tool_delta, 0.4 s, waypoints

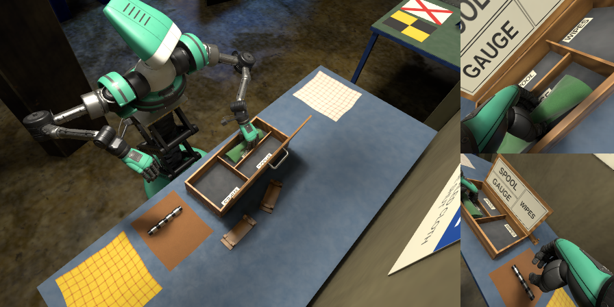R -286 984 588, 9 100 -3, 94 -10 -34, 17, tips 15 31 125, 21 63 125, 4 62 126, -13 63 121, -28 65 110. L 102 1221 898, -6 100 8, -64 -10 76, 24, tips 16 -24 125, 22 -66 126, 4 -61 126, -12 -65 122, -29 -68 110. Base. Camera 2069, 2 82 57, 100 -2 0

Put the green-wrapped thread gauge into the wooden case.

R499501501500500500499t500500500i500500500m500500500r500500500l500500500 L498497500500500499519t498504500i499492499m500479498r500488500l501492499 B500500500
